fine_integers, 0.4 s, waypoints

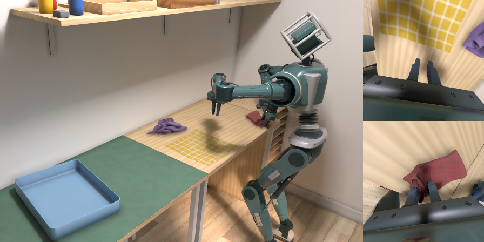R 246 -110 815, 38 -29 -88, 69 -54 48, 24. L 416 226 925, 0 0 -100, 100 0 0, 19. Base. Camera -512 1896 1723, 52 -75 -41, -80 -59 6
24597,-11036,81511,24034,11710,3060,2377,41563,22642,92509,-22136,-22230,9,1940,0,0,0

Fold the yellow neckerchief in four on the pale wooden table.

22493,-9178,84135,25579,12591,2096,2377,41670,22586,92506,-22134,-22228,13,1940,-2,-2,0
